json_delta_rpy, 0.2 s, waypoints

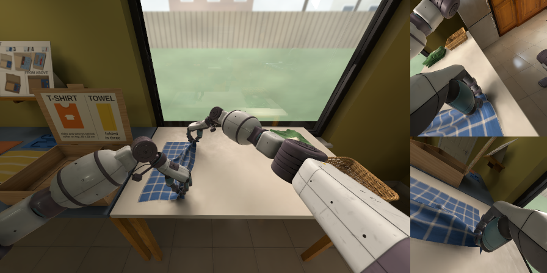R 951 77 46, 6 18 -98, 29 94 19, 0, tips 23 52 151, 30 69 154, 6 65 152. L 594 115 36, -1 5 -100, -4 100 5, 0, tips 21 -52 151, 31 -69 154, 7 -67 153. Base. Head 0 35. Camera 232 0 582, 82 0 -57, 0 -100 0

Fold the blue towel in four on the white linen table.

{"right": {"position": {"x": 1.0, "y": -9.7, "z": -1.9}, "rotation": {"roll": 1.0, "pitch": 0.0, "yaw": 0.0}, "thumb": {"thumb_x": 2.0, "thumb_y": 19.0, "thumb_z": -8.0}, "index": {"index_x": -0.8, "index_y": -14.9, "index_z": -6.2}, "middle": {"middle_x": 0.2, "middle_y": -3.9, "middle_z": -2.1}}, "left": {"position": {"x": -1.0, "y": -22.4, "z": 4.0}, "rotation": {"roll": 2.0, "pitch": 0.0, "yaw": -0.5}, "thumb": {"thumb_x": 2.5, "thumb_y": -17.8, "thumb_z": -7.2}, "index": {"index_x": -1.2, "index_y": 15.4, "index_z": -6.1}, "middle": {"middle_x": 0.2, "middle_y": 4.9, "middle_z": -2.2}}}
